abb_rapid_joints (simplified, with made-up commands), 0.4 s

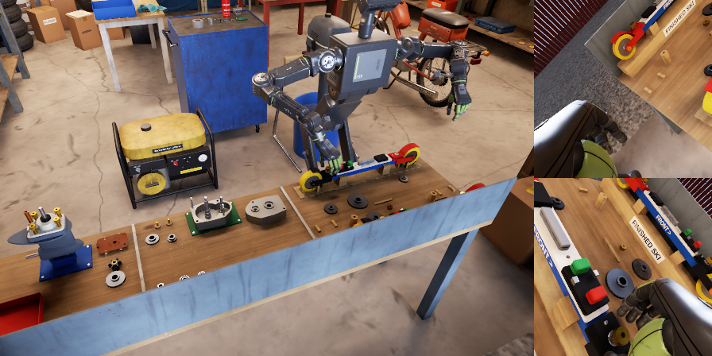R joints 14 81 -30 112 78 -43 -5, 420 -358 107, -1 -1 -100, 87 50 -1, 45, tips 15 17 125, 21 77 125, 4 77 125, -13 77 122, -28 79 109. L joints 44 82 -41 132 68 -65 35, 402 287 224, 0 -1 -100, -96 27 0, 23, tips 15 -21 125, 15 -73 126, 6 -43 74, -10 -40 66, -21 -39 59. Torso joints 440. Base. Camera 1495 -1087 1089, -71 29 -64, 37 93 1
T_ROB_R: MoveAbsJ [13.9,80.6,-29.5,111.5,78.3,-42.9,-5.1], v10, fine, tool0;
T_ROB_R: g_MoveTo 44.9;
T_ROB_R: Set_thumb [15.2,16.8,124.6];
T_ROB_R: Set_index [21.5,76.5,125.2];
T_ROB_R: Set_middle [4.1,76.8,125.2];
T_ROB_R: Set_ring [-12.6,77.2,121.8];
T_ROB_R: Set_little [-28.0,78.8,109.4];
T_ROB_L: MoveAbsJ [44.3,81.9,-41.4,131.8,67.5,-64.5,35.4], v10, fine, tool0;
T_ROB_L: g_MoveTo 22.6;
T_ROB_L: Set_thumb [15.0,-20.7,124.6];
T_ROB_L: Set_index [15.5,-73.1,125.7];
T_ROB_L: Set_middle [6.4,-43.5,74.1];
T_ROB_L: Set_ring [-10.0,-39.7,65.6];
T_ROB_L: Set_little [-21.2,-38.9,59.3];
Set_torso [440.3];
Set_base [0.0,0.0,0.0];

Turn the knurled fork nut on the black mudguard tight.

T_ROB_R: MoveAbsJ [17.0,74.8,-29.5,112.7,64.5,-48.9,12.4], v60, fine, tool0;
T_ROB_R: g_MoveTo 34.4;
T_ROB_R: Set_thumb [15.2,17.2,124.6];
T_ROB_R: Set_index [21.5,77.2,125.1];
T_ROB_R: Set_middle [4.1,77.0,125.2];
T_ROB_R: Set_ring [-12.6,77.3,121.7];
T_ROB_R: Set_little [-27.9,79.0,109.4];
T_ROB_L: g_MoveTo 22.4;
T_ROB_L: Set_thumb [15.1,-20.9,124.6];
T_ROB_L: Set_index [14.9,-73.0,125.7];
T_ROB_L: Set_middle [6.4,-43.5,74.2];
T_ROB_L: Set_ring [-10.0,-39.8,65.8];
T_ROB_L: Set_little [-20.9,-39.0,58.9];
